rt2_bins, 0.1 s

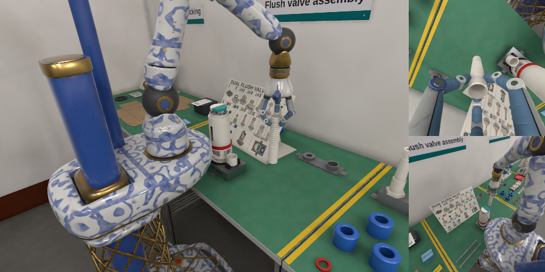R 376 -185 247, -1 1 -100, -8 100 2, 27, tips 0 -21 146, 20 11 146, -19 11 146. Base. Camera -255 -659 593, 51 73 -45, 79 -61 -8

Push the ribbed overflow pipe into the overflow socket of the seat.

0 128 128 128 128 128 128 233 128 128 128 128 128 128 128 128 128 131 144 128
